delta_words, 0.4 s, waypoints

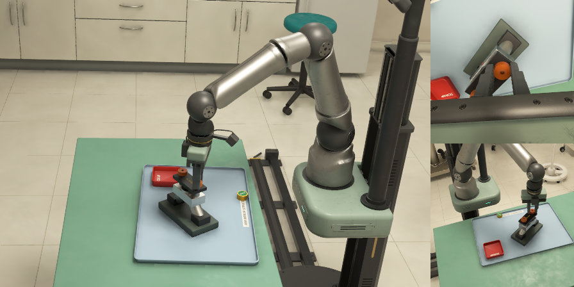R 12 964 1579, 0 100 0, -16 0 -99, 25. Camera 1106, 3 47 88, 100 -6 0

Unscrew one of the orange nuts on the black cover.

R left 1 up 1 near 1 ccw 50 close 25
